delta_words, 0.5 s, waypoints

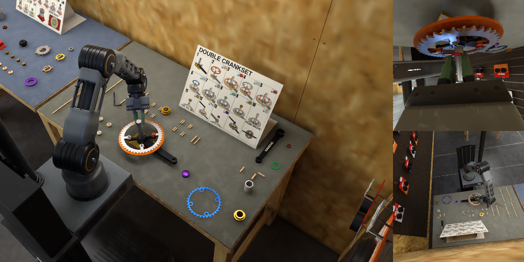R -241 1180 1011, 9 73 -68, 99 0 13, 16. Base. Camera 1273, 0 78 63, 100 0 0

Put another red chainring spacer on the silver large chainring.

R down 12 close 16 B500500500
